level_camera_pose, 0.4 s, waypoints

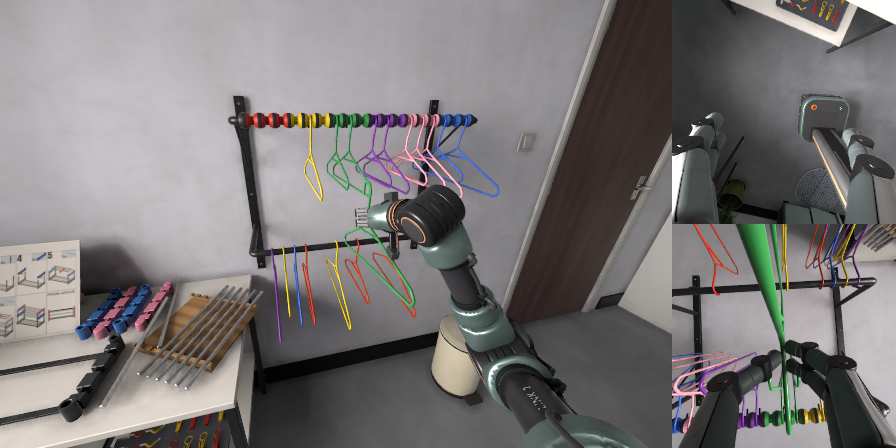R 80 213 544, -25 36 90, -97 -2 -26, 1, tips 0 -10 145, 12 8 146, -12 8 147. L -494 290 -36, 1 100 0, 87 0 50, 126, tips 0 75 145, 12 -74 147, -12 -74 147. Base. Head -30 23. Camera 642, 0 39 92, 100 0 0
R520553386475536590403498474001t500500500i500500500m500500500 L376572241501600500587500550126t500500500i500500500m500500500 B500500500 E500500

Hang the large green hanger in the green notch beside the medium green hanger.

R530530403475527593403498475000t500505498i500495498m500496498
